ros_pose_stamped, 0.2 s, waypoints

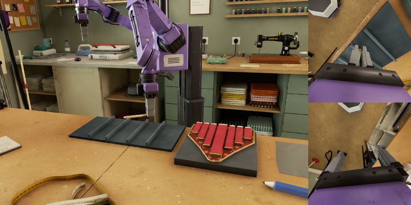R 487 41 314, 0 0 -100, 0 100 0, 94. L 265 571 62, 0 0 -100, 3 100 0, 11. Camera 455 1491 408, -21 -93 -31, -97 23 -3
right_pose: {position: {x: 0.4872, y: 0.0412, z: 0.3141}, orientation: {x: 0.000, y: -1.000, z: 0.000, w: 0.001}}
right_gripper: {position: 0.0940}
left_pose: {position: {x: 0.2653, y: 0.5711, z: 0.0619}, orientation: {x: 0.013, y: 1.000, z: 0.001, w: 0.001}}
left_gripper: {position: 0.0109}

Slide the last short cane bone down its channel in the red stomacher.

right_pose: {position: {x: 0.4871, y: 0.0410, z: 0.3142}, orientation: {x: 0.000, y: -1.000, z: 0.000, w: 0.001}}
left_pose: {position: {x: 0.2183, y: 0.5690, z: 0.0618}, orientation: {x: -0.092, y: 0.996, z: 0.002, w: 0.001}}
left_gripper: {position: 0.0000}
